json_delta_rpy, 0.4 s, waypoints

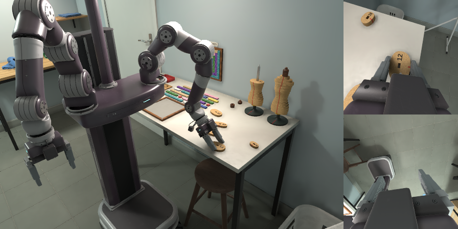R 307 -401 1005, 0 0 -100, 0 -100 0, 94. L 389 289 780, 67 6 -74, 9 -100 0, 56. Base. Camera 1003 -499 1514, -67 56 -49, 67 74 -6

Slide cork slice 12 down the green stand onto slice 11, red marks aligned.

{"right": {"position": {"x": 0.0, "y": 0.2, "z": 0.1}, "rotation": {"roll": 0.0, "pitch": -0.1, "yaw": 0.0}}, "left": {"position": {"x": -0.3, "y": 0.7, "z": 23.1}, "rotation": {"roll": 0.1, "pitch": -0.1, "yaw": 0.4}, "grip": 0.49}, "base": {"forward": 0.7, "left": -0.1, "turn_left": 0.0}}
